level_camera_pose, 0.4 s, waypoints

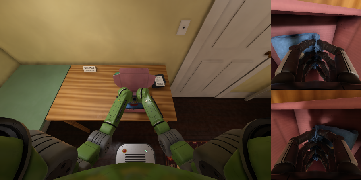R 32 804 429, -8 92 38, 0 38 -93, 2, tips 19 -6 146, 18 12 146, -18 6 148, -18 -7 145. L -44 804 430, 9 92 38, 0 -38 93, 1, tips 18 9 145, 18 -8 146, -18 -5 147, -18 9 146. Base. Head 0 57. Camera 836, 0 84 54, 100 0 0
R508701357492592538500538407002t500500500i500500500m500500500r500500500 L489701357509592538500462593001t500500500i500500500m500500500r500500500 B500500500 E500500

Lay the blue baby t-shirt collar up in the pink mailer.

R508702355492592539500539408000t499528482i500461474m500459469r500536475 L489701355509592539500461592000t500475485i500539473m500540470r500460473
